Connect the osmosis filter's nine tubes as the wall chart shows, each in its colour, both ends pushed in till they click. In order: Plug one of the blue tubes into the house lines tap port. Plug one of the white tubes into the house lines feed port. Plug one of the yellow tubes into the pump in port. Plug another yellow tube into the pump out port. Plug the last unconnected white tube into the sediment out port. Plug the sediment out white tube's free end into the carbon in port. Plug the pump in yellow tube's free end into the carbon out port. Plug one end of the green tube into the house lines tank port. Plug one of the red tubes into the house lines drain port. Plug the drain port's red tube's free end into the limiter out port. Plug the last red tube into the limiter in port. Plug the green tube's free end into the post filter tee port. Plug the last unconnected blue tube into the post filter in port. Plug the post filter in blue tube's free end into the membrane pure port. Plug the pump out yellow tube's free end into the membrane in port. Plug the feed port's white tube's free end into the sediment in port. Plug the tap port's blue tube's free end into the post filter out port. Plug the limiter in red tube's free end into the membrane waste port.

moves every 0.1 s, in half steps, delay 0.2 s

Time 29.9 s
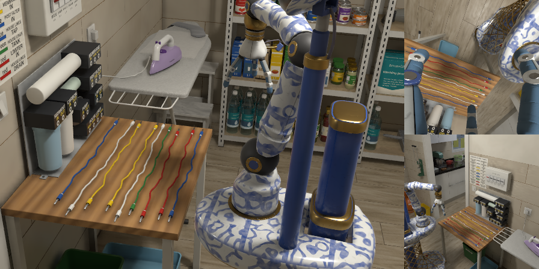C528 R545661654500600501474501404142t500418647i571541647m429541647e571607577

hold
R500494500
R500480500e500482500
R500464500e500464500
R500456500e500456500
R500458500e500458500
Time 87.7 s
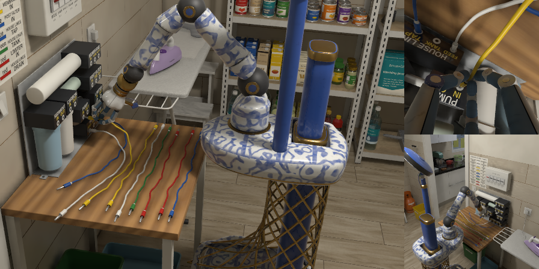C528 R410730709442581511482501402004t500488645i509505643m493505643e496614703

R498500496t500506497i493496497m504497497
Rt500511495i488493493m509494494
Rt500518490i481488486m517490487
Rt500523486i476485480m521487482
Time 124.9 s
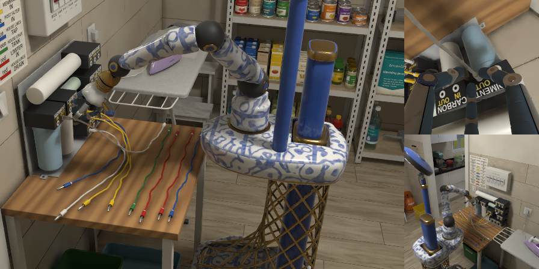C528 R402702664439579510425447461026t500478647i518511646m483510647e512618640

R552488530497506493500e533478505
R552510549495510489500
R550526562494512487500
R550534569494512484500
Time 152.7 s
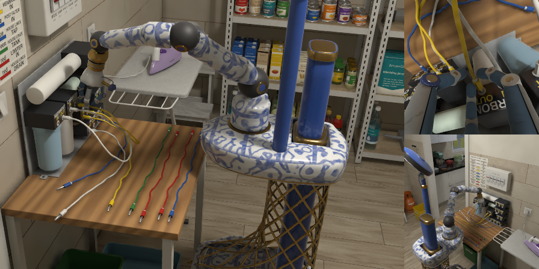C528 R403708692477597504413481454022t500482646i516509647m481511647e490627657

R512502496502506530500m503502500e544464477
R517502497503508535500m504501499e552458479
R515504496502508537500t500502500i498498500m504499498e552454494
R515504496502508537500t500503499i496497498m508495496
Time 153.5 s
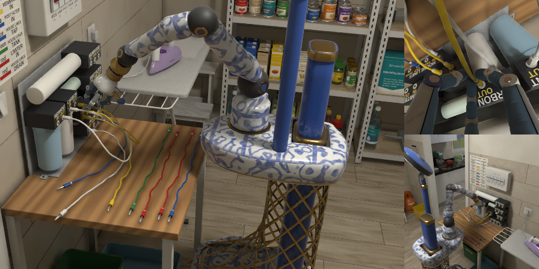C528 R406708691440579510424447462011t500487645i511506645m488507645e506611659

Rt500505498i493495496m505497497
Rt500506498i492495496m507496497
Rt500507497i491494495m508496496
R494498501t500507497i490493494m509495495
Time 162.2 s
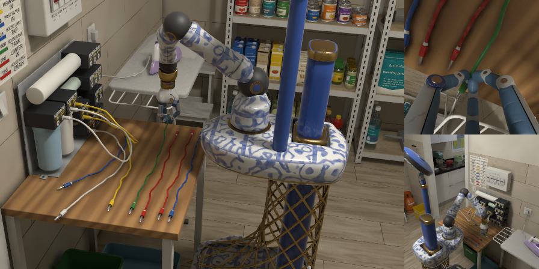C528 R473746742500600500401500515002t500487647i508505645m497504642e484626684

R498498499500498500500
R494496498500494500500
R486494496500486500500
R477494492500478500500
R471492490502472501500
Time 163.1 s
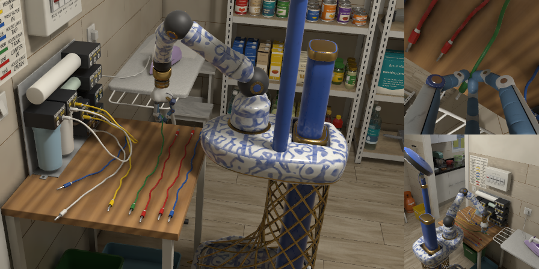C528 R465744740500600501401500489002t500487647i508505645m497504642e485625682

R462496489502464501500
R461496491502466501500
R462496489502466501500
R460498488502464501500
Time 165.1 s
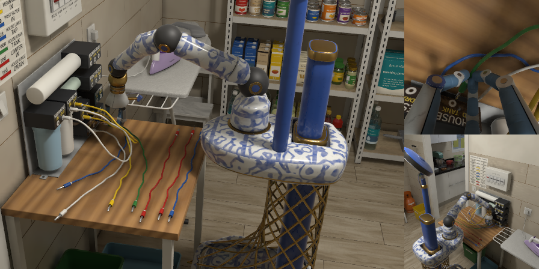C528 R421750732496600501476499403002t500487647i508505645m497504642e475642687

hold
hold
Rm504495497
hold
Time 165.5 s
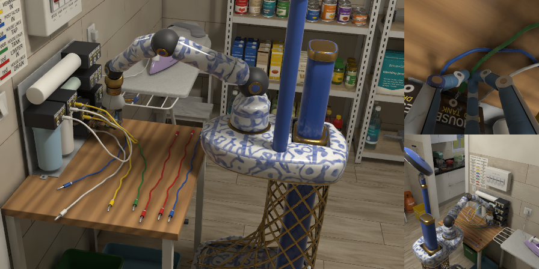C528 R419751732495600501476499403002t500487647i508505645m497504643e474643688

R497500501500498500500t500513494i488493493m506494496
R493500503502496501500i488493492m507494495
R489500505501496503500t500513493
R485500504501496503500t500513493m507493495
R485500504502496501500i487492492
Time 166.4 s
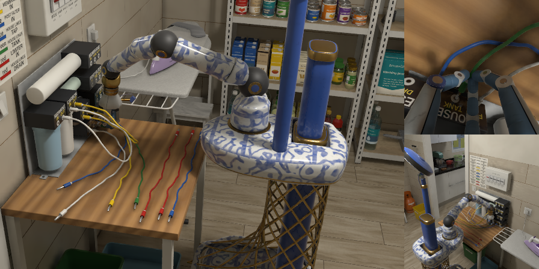C528 R414751733494600501480500402002t500487647i508505645m497504643e473646689

R486500503
R489500502t500512494i489493493m505494496
Rt500505497i496498497m498498500
Rt500498499i504502500m490503503
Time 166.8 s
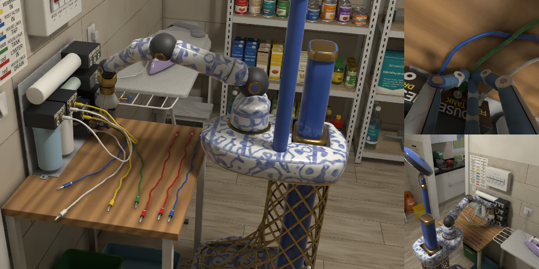C528 R411751734494600501480500402002t500487647i508505645m497505643e472648691

Rt500496499i507504501m488504504
Rt500496500i508504502m488504504
Rt500497500i505503501m489503503
Rm491502502
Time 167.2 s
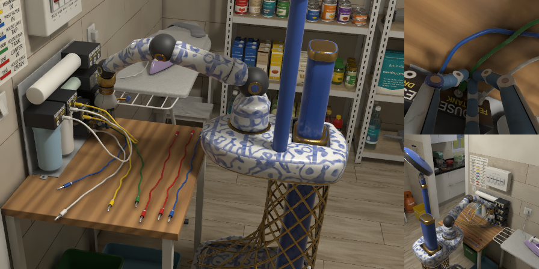C528 R410751734493600501480500402011t500485646i512507646m491507645e472648691

hold
hold
hold
R500500500500498507500m500499500
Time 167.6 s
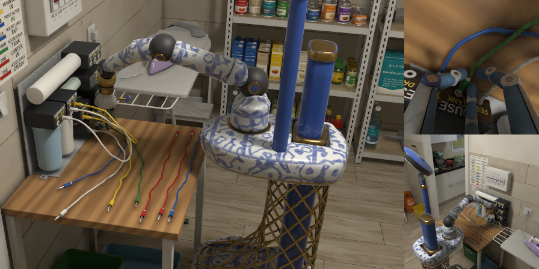C528 R410751734493600501480500402022t500483646i515509646m481510647e472648691

R504500501502498518500m501499500
R510500499506498528500m503498499
R511500498505498532500m504498499e524446504
R510502499505498532500e527448520
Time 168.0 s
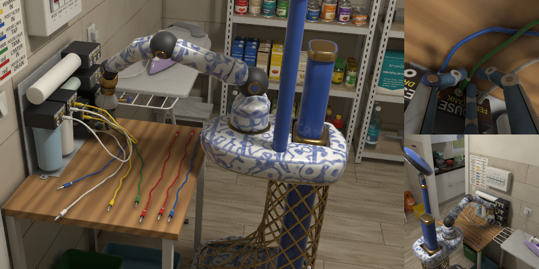C528 R410751734484599502481499402022t500483646i515509646m481510647e475642691

R512504501506500530500e533450555
R513506499505500525500e540456591
R511506498504498519500
R511512498503496517500
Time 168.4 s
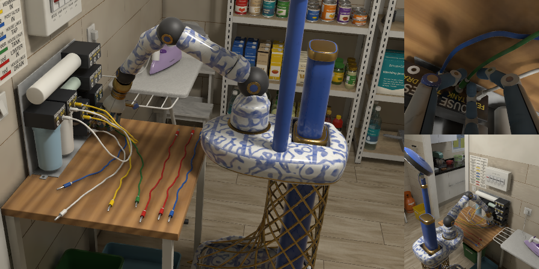C528 R412752734461592507482499402020t500483646i516509646m484509647e482631702

R511508498503496517500t500503500i498498500m503498500e572520670
R506496502503498524500t500503499i496498498m504498498e581546667
R500492500503498528500t500511495i486492493m514492492
R494490501502498523500t500501499i499499499m502499499
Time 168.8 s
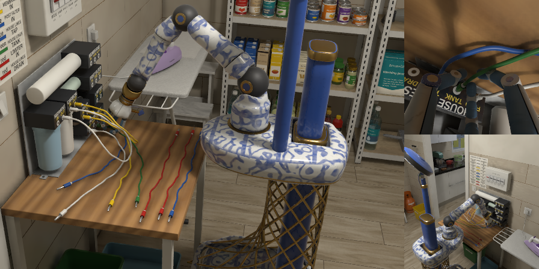C528 R414753734449586510483501401017t500484646i515509646m486508647e496634735

R496496499t500508497i490494495m510494495
Rt500516492i482489488m519489487
Rt500521487i476485481m524486480
Rt500521487m524485480
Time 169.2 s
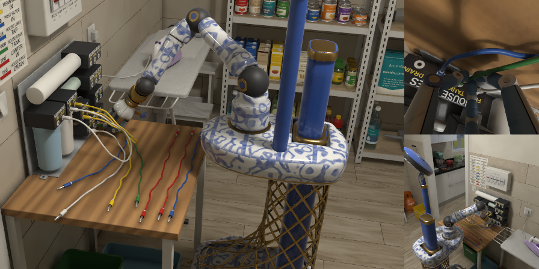C528 R414751734439579511483501401005t500488645i508506643m492505644e502639744

R497502501m523485481
R492500502
R486498503e486494481
R481498504e481492475
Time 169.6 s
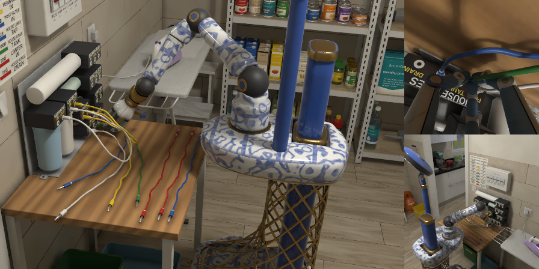C528 R414751734439578510483500401002t500489644i506505642m494505643e502639744

R476498503e479494477
R472500506i479486484e478498478
R470500506e478500478
R473500504e479500477
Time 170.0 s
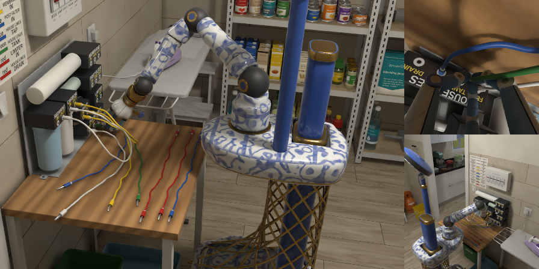C528 R411750734439579510484500401001t500489644i506505642m495505643e499638740

R476498503
R478500504
hold
hold
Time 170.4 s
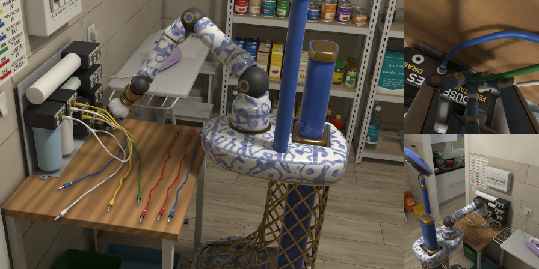C528 R408750735439579510484500401001t500490644i506505642m496505643e496637737

hold
hold
R486504503
R492504502t500519489i479487485m520485482
R497504501t500513493i486490491m513489489e498498496
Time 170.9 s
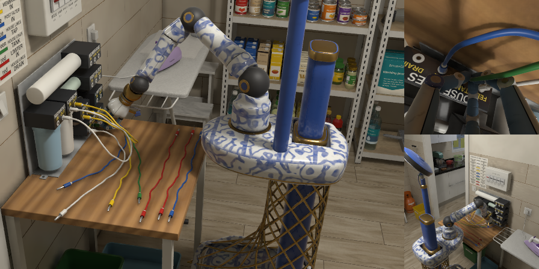C528 R408750735439579510484500401001t500490644i506505641m496505643e496637737

R503504499t500500499i500498500m499498498e497496493
R500502500t500492502i510504504m489504503
Rt500491503i512506505m487505504
Rt500491503i512507505m486505504
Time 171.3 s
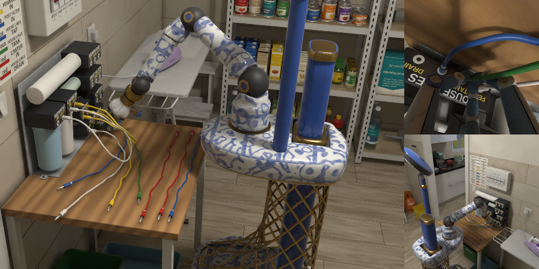C528 R410750734439579510484500401003t500488644i507505642m494506643e497636737

R503496499t500496501i506504502m494502502e496490488
R517484497t500499500i501501500e504476486
R528472494t500501500
R542462494498502499500i498499500m501500500
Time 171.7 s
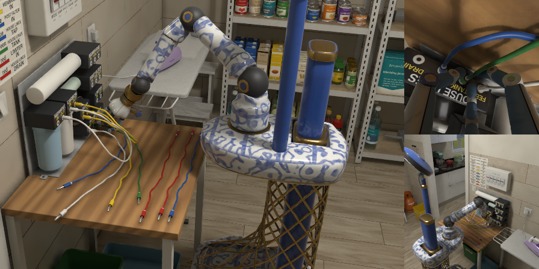C528 R410750734439578510484500401027t500479647i519511647m482510647e497633735

R550456493498504499500
R550462493495510497500
R550476497492518494500
R548488500491524492500
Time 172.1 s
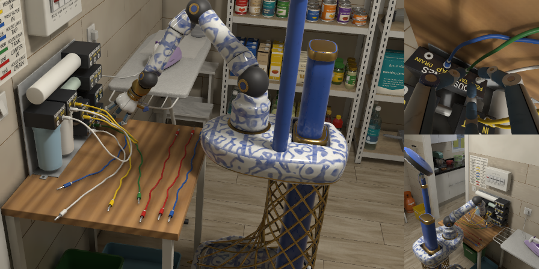C528 R419741733439579511481499402024t500480647i518510647m483510647e505623733

R546496499489530491500
R544498498487532491500e508476474
R545498501487532491500e508478474
R547500502488532489500e504478469
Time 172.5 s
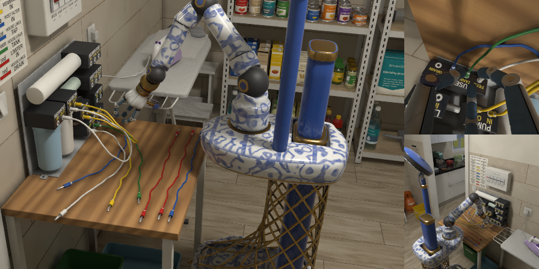C528 R430739733446583516462493408024t500480647i517510647m483510647e508617728

R546500499488532489500e502478465
R544500498487532491500
R546500499488532489500
R546500499488532489500
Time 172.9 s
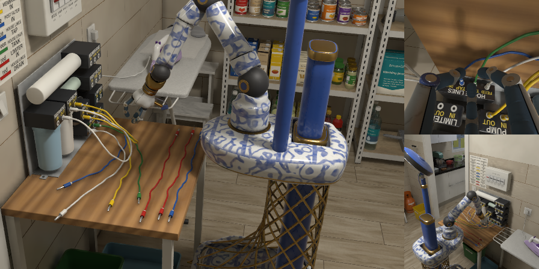C528 R441739733457588519440488421024t500480647i517510647m483510647e509612721

R546500499487532491500e504484469
R547502502488532492500e506488477
R547502502489532491500e507490486
R546502499488532489500e516492506
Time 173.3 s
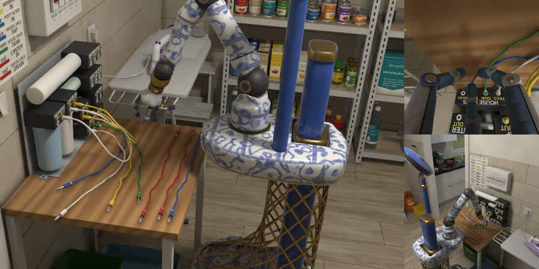C528 R451739733467593519422485439024t500480647i517510647m483510647e510608714

R546502499488532489500
R548502500487532491500
R548504500487532491500e533502541
R546502499488532489500e534504547
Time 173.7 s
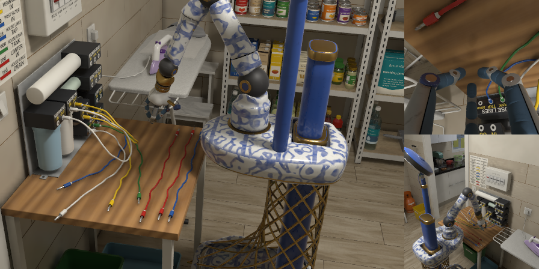C528 R462739733478596517409487461024t500480647i517510647m483510647e515606717

R545502501488532489500e533504541
R546502499487532491500e533504537
R546502499487530491500e533506537
R545502501487530491500e533506537
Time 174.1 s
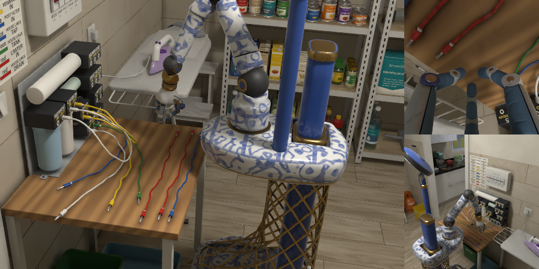C528 R472739733489599512401490486024t500480647i517510647m483510647e522607725

R544502503487530491500e534508535
R539508502488526492500e528512533
R533514500490522493500
R519518501493514496500
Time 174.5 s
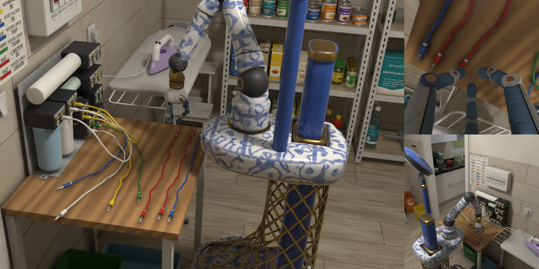C528 R483740733497600504401496510024t500480647i517510647m483510647e529608732

R507516500
R503508499
hold
R500500500
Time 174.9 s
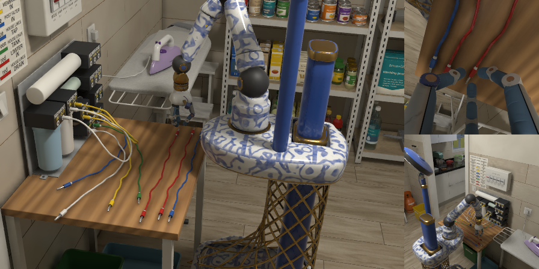C528 R486743733500600500402500519024t500480647i517510647m483510647e529610735

hold
R499502502
R494510501
R487520501
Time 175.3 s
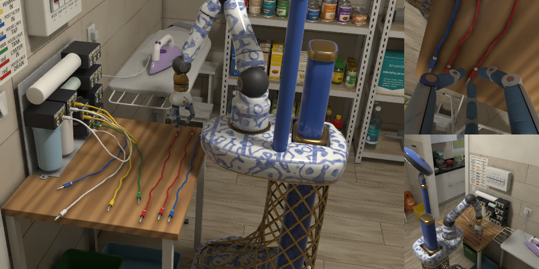C528 R486743733500600500402500519024t500480647i517510647m483510647e529611735

R480532501501498498500
R476538503501496498500
R480536501
R487530501
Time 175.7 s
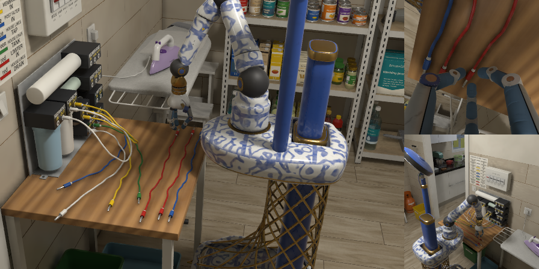C528 R483749733501600500402501517024t500480647i517510647m483510647e522616738

R494526501
R500522500
R500516500
R500512500t500503500i497498500m503498500
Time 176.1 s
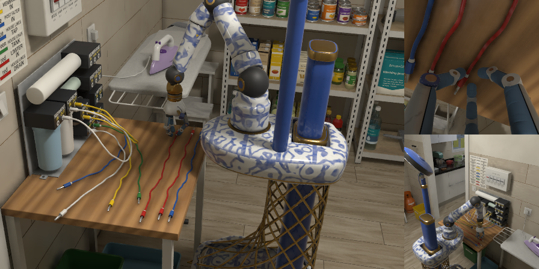C528 R481756734501600500401501517024t500480647i517510647m483510647e517621740

R500510500t500505500i495497500m504497500
R500510500t500502499i497498499m503498499
Rt500508496i489494494m511494494
Rt500515492i480489488m519489488
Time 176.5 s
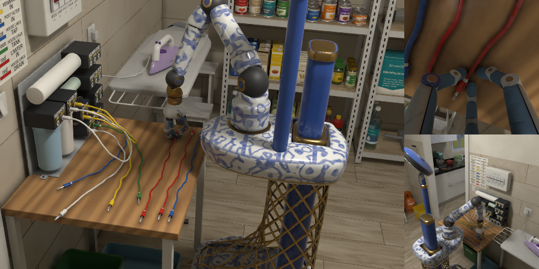C528 R480758733500600500401500517018t500483647i515509647m485508647e515622740

Rt500520490i476486484m523486484
Rt500517491i481488487m517489488
hold
R497496501m511490491
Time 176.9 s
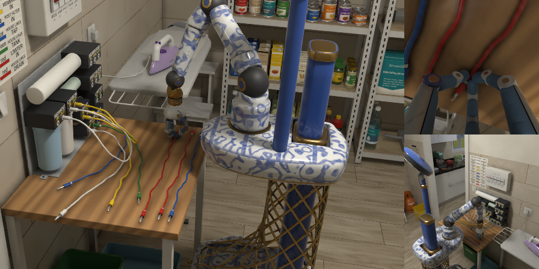C528 R481759733501600500401501517001t500488644i507505643m498505641e515622740

R497484501
R500466500t500514493i485491490m509491493
R500450500t500508496i492495495m502495498
R502448501t500507497i493496496m501496499
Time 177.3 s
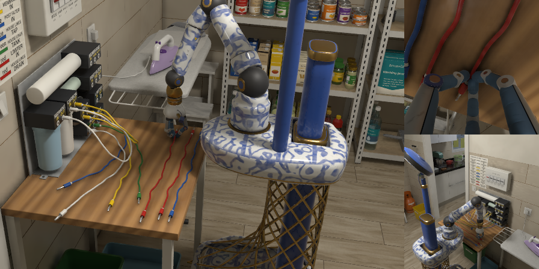C528 R481756733501600500401501517002t500488644i507505643m497505641e518620740

R500458500t500509496i491494495m504495498
R500474500t500512494i488493492m506494495
Rt500511495i490493494m505495497
Rt500507497i494496497m501497500
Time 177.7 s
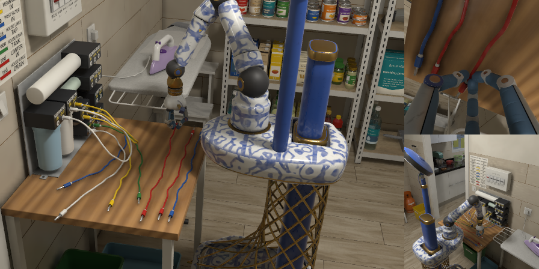C528 R481746734500600501401500517002t500487645i508505644m497504641e525614738

hold
Rt500508496i493496496m502496499
Ri493495496
hold
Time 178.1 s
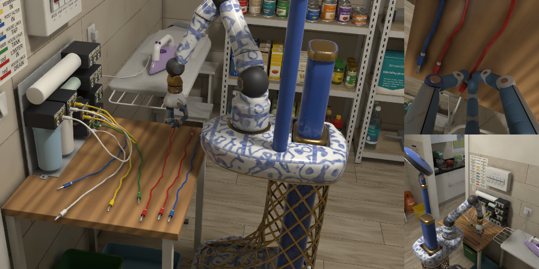C528 R481746734500600500401500517003t500487646i508505644m496504642e525614738

hold
R497498501500504500500
R496498502498510499500t500509496
R493498503498518499500e495500497
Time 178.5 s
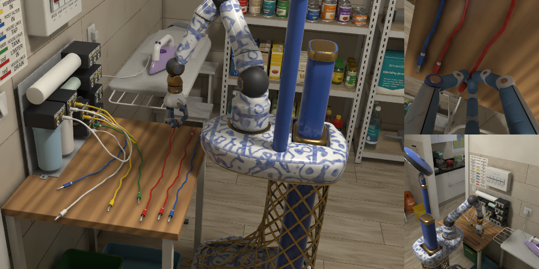C528 R481746734500600500402500518003t500487646i508505644m496504642e525614738

R492496504498524499500
R489494505498530499500
R488494507498536499500i492495496
R486496507498536499500t500510495i491494494m504495497
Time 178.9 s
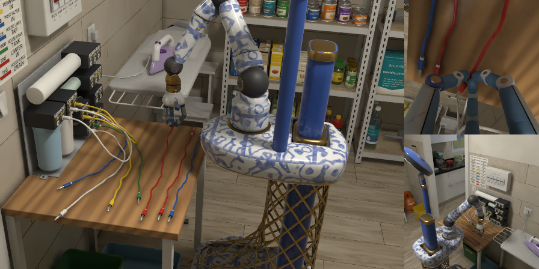C528 R478745735501600498408502539003t500487646i508505645m496504642e524614738

R487496506498536499500t500512494i489493493m506494496
R488494507497538498500t500511495i490494494m505495497
R488496507497536498500t500512494i489493493m506494496
R487496506498536499500t500509496i492495495m503496498
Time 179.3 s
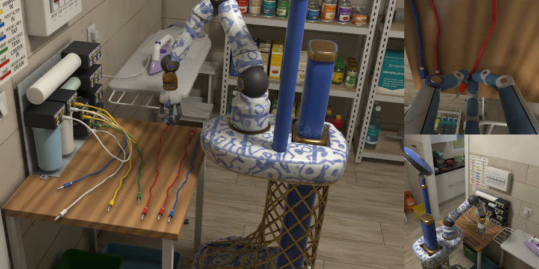C528 R476744736502600496421504561002t500487646i508505645m497504642e523615738

R487496506498536499500e488498492
R488496507498538499500t500510495i491494494m504495497
R488498507498538499500t500509495i492495495m503496498e497506505
R488498507498536499500e504510512
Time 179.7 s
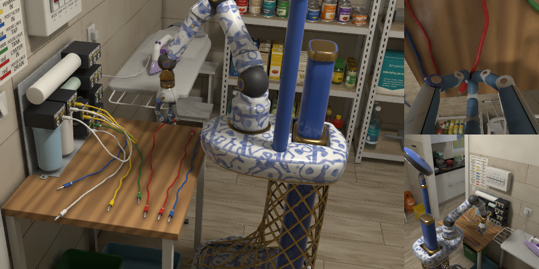C528 R473743737502600494442507581002t500487646i508505645m497505642e521615737

R489498505498536499500e506510513
R489498505498538499500t500509496e504510515
R488498504497536498500e501508510
R488498507497536498500e502510511
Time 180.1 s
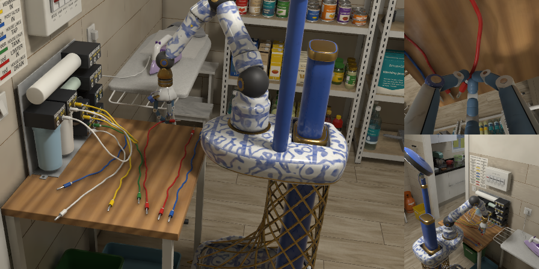C528 R471743738502600491467509594002t500487646i508505645m497505642e522617740

R488498507498536499500e506510513
R489498505498536499500e507510514
R488498504498538499500e505508511
R489500505498538499500e502506508
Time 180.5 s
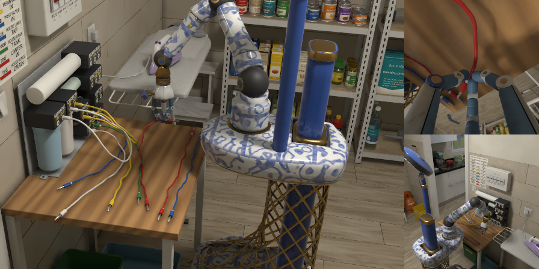C528 R468742739501599489495511599002t500487646i508505645m497505642e523619743

R491500503498536499500e503508509
R489500505498536499500e503506507
R489498505498536499500e503506507
R489498505498536499500e503508509
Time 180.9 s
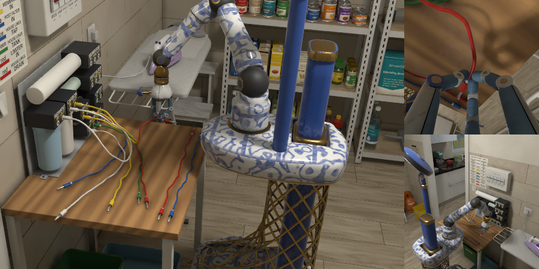C528 R465742741499599487524513596003t500487646i508505645m497505642e523621744

R491500506498536499500
R489500505498536499500e503506507
R488500504498536499500e503508509
R489500505497538501500e501504506
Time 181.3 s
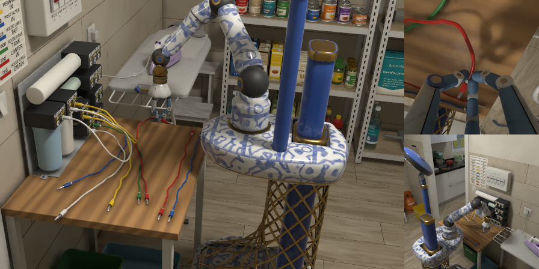C528 R463742742496599487550513586003t500487646i508505645m497505642e523623746

R489500505498538499500e503506507
R492498504497536498500e501504503
R491498506497536498500e497500498
R489500505498538499500e499504502
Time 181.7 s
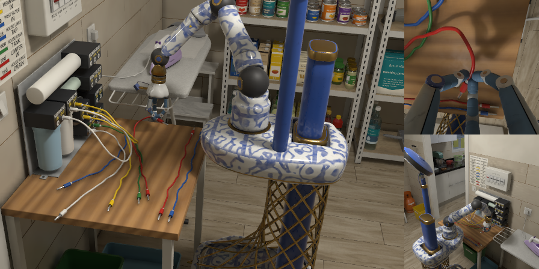C528 R461742743494599485572515568003t500487646i508505645m497505642e524624747

R488500504498538499500e501504503
R489500505498536499500e499502502
R489500505498536499500e499504504
R489500505498536499500e499502502
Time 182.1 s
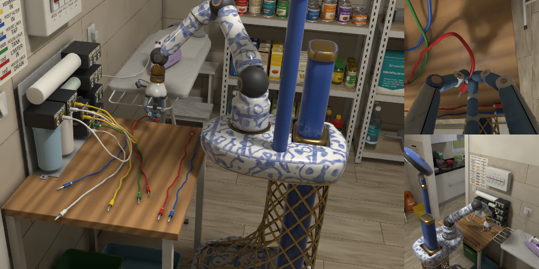C528 R458742744491599486589514544003t500487646i508505645m497505642e523624748

R489498505498536499500e495498497
R489498505498536499500e498500499
R489500505498538499500e497502501
R489500505498536499500
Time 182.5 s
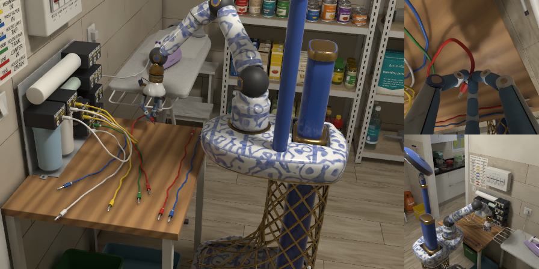C528 R456742745489598487598513517003t500487646i508505645m497505642e523625748

R489498505498536499500e495500497
R489498505498536499500e497504501
R488500507498536499500
R487500506498538499500
